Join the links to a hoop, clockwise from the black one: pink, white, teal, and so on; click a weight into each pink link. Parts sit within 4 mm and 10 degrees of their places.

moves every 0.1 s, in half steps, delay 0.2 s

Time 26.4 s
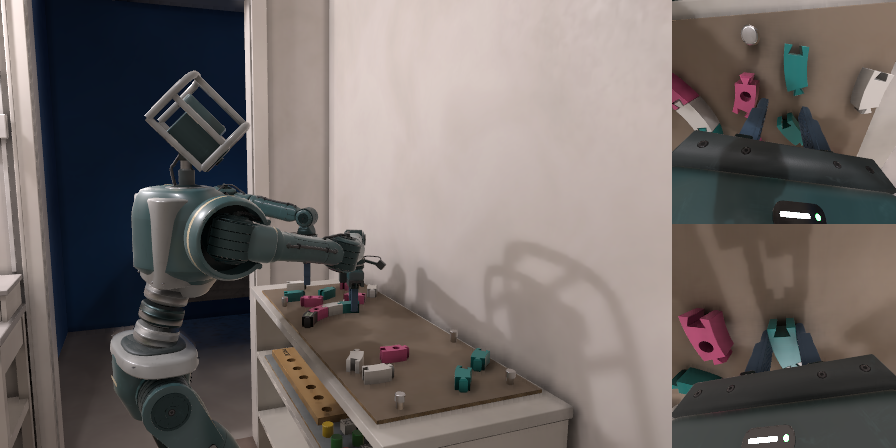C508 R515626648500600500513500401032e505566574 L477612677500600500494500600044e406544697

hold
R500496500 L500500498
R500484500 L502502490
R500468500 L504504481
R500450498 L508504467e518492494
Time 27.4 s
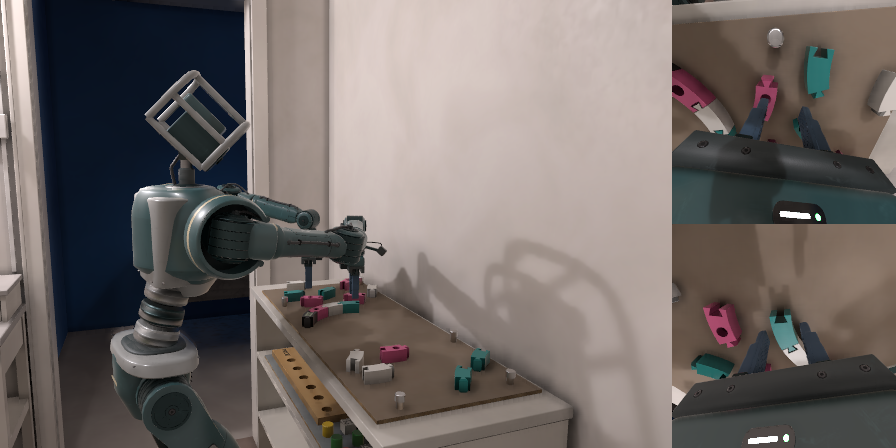C508 R516614647500600500510500400044e507560572 L479613668500600500494500600044e410543695

R570500401500562502500 L503504486
R581500387500572500500
R587500380500576500500
R587502378500578500500
R585500378500578500500
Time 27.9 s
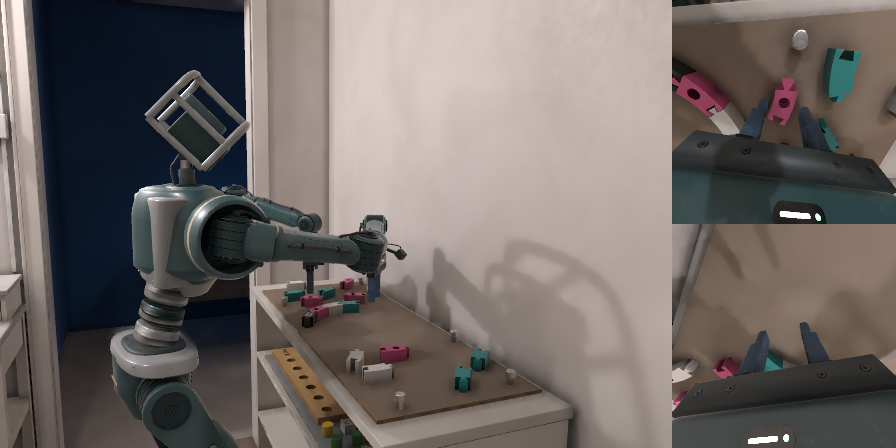C508 R532612625500600501462501407044e519561551 L480615662500600500494500600044e414544694

R585500378500578500500
R585500380500576500500
R587500380498578502500
R587500380498578502500
R587500378500578500500
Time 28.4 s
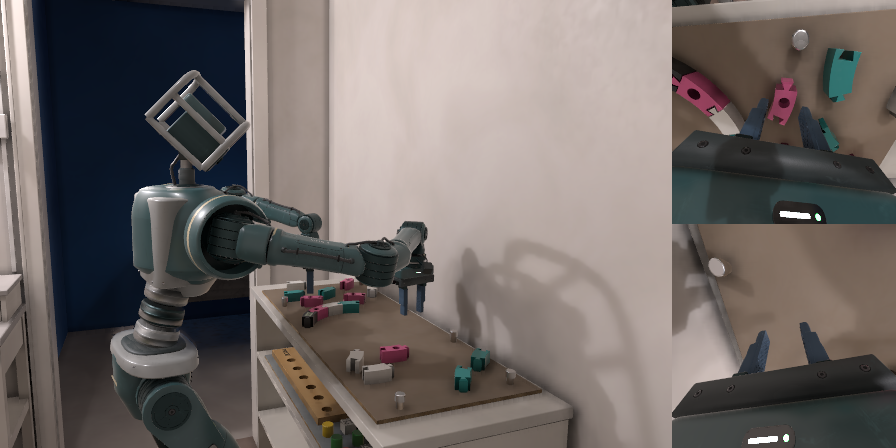C508 R555613592501600501410501456044e522562524 L480615662500600500494500600044e414544694

R585502380500574500500
R581506387500572500500
R569514405498562500500
R556518425498548500500
R538514451500532500500
